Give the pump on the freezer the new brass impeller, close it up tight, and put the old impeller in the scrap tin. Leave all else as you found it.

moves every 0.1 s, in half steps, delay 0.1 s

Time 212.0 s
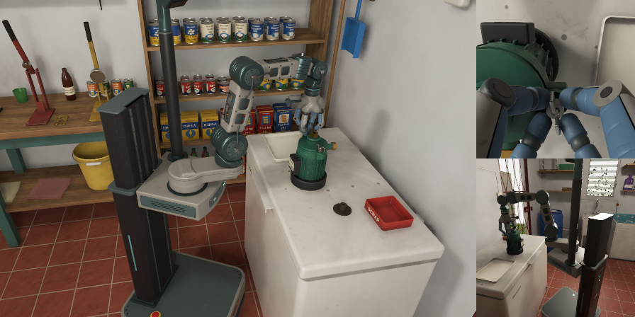C533 R572676586502600501555498584028t500476657i523500658m500523657r477500657e506605554

R508484506513518479500t500481500i518500500m500518501
R510482504516520476500t500493500m500508500r491500500
R510482507517520478500t500501501i503500500
R507484507516518479500t500502501
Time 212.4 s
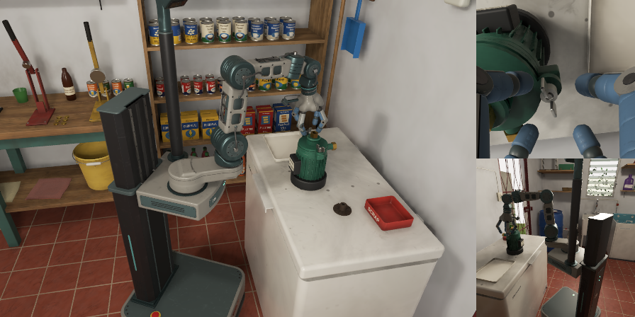C533 R575673587519598511564480574063t500458657i540500658m500540657r460500658e498603550

R497490511510512487500
R486496520
R490500538
R502500551
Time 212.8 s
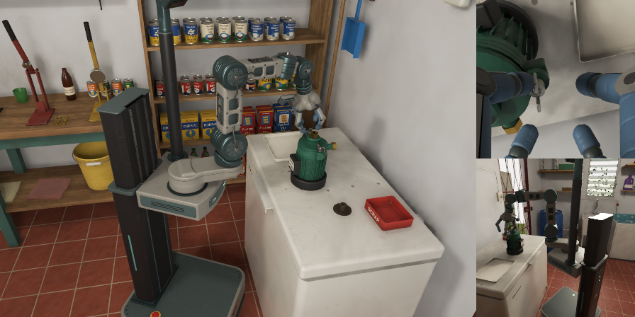C533 R574671592525596514567473569063t500458658i541500658m500540657r460500658e494603550

R526500544t500502499
R548502523
R551502489t500504499
R541500462
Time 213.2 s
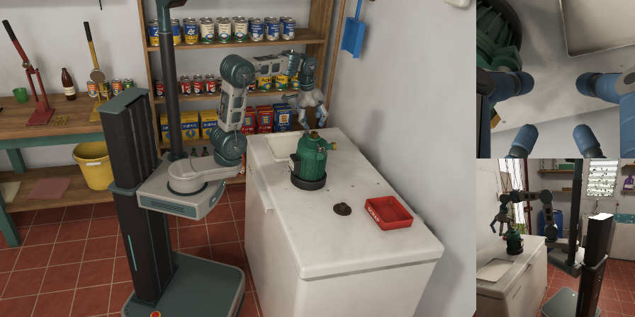C533 R581672597524596513567474569062t500459657i541500658m500540657r460500658e501604554

R512498446
R487502443
R461502463
R445502489t500496501
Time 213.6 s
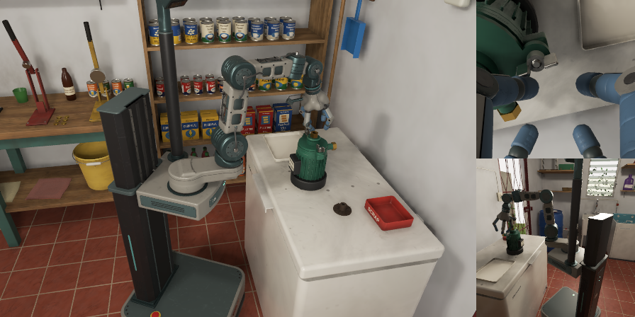C533 R580671587525596514567473569057t500464656i541500658m500540657r460500658e498603549

R450502521t500495501
R468502545t500495501
R501502555t500497501
R528500548
